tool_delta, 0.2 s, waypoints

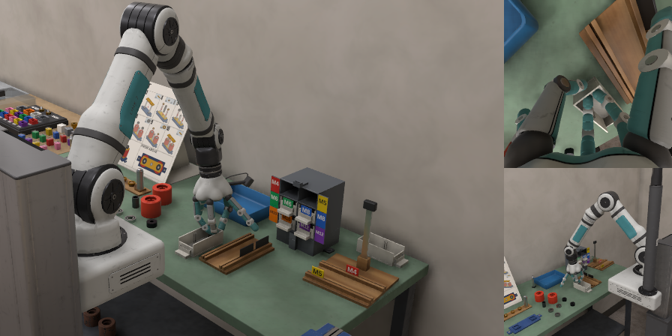R -60 816 1532, 13 98 -12, -69 0 -73, 15, tips 0 -15 146, 110 -36 132, 10 13 147, -9 12 147, -109 -36 132. Base. Camera 852, 2 38 92, 100 -4 0

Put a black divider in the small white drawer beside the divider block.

R502500487500500500501t500499500i502500498m501501500r499501500l497499498 B500500500
